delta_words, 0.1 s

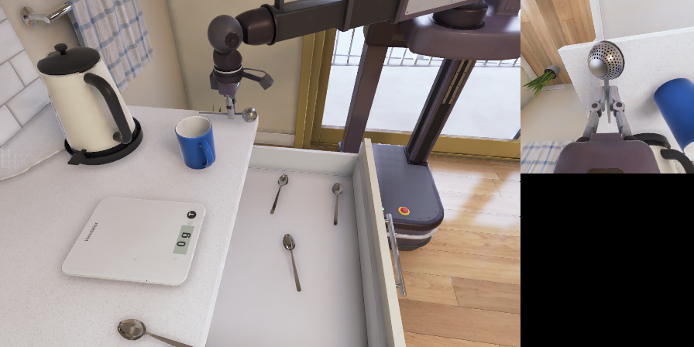R -76 456 667, 0 100 0, -22 0 -98, 4. Camera 1415, -1 71 70, 100 1 0

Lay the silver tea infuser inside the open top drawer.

R right 29 near 29 cw 8 close 4
